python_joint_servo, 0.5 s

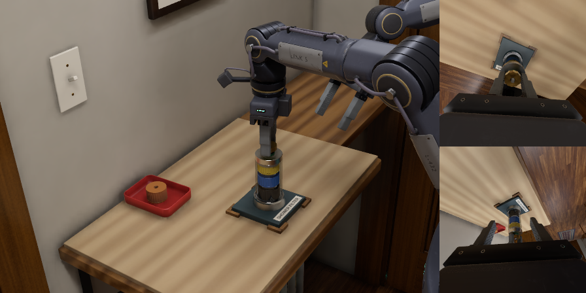R joints -21 7 9 106 -5 47 -25, 421 -23 1054, 32 45 -84, -81 59 0, 72. L joints -25 32 -5 70 -16 85 -147, 514 108 1031, 0 0 -100, 17 -98 0, 33. Torso joints 435. Camera 92 1058 1627, 43 -76 -50, -88 -47 -5
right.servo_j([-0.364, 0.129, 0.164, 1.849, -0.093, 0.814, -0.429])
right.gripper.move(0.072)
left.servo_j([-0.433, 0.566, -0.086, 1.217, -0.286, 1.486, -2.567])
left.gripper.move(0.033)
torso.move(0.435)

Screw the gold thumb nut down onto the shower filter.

left.servo_j([-0.471, 0.570, -0.147, 1.217, -0.255, 1.482, -2.243])
left.gripper.move(0.043)
